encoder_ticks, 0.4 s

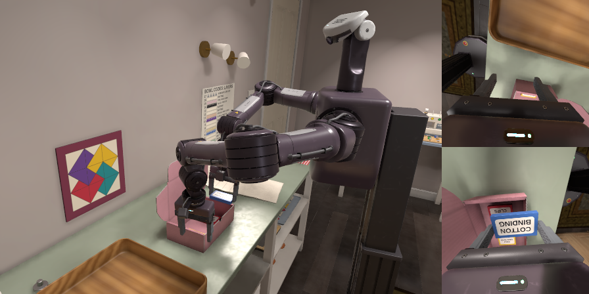R joints 97 17 -112 97 -66 3 87, 470 -24 954, 2 6 -100, -99 13 -1, 93. L joints 99 62 -114 109 -68 3 46, 456 263 963, 0 -12 -99, 100 0 0, 81. Torso joints 814. Base. Camera 137 983 1517, 31 -90 -32, -94 -34 4
3148,2241,776,3147,1299,2077,3033,93,3175,2753,752,3285,1278,2087,2570,81,814,0,0,2048

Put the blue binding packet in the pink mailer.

3143,2180,784,3059,1291,2105,3013,92,3175,2753,753,3284,1277,2087,2569,81,814,0,0,2048
